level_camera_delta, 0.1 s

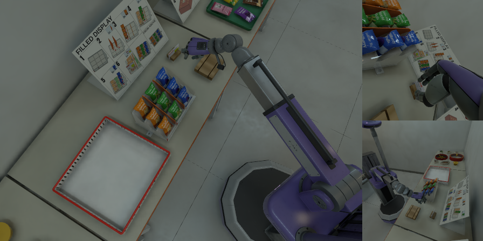R 49 983 671, -24 93 28, -96 -26 5, 20, tips 15 30 122, 24 65 123, 6 65 123, -9 31 78, -18 32 70. Base. Camera 1097, 1 94 34, 100 -1 0

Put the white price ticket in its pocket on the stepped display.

R470503543484535501499t500500500i500500499m500500500r500500500l501500500 B500500500
